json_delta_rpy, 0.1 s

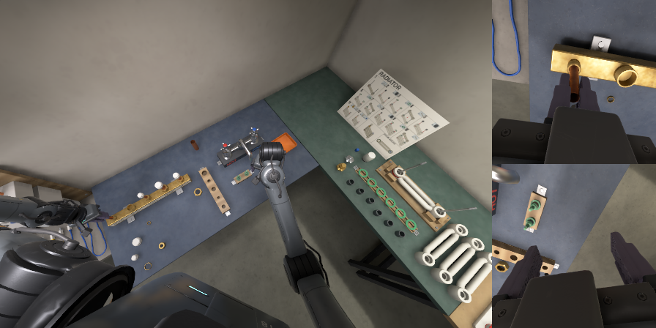R 462 33 231, 0 0 -100, 0 -100 0, 94. L 18 653 124, 0 0 -100, 81 -58 0, 14. Base. Head 22 69. Camera 212 21 944, 34 14 -93, 37 -93 0

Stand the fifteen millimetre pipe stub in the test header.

{"left": {"position": {"x": 0.1, "y": -0.1, "z": -1.5}, "grip": 0.00}}
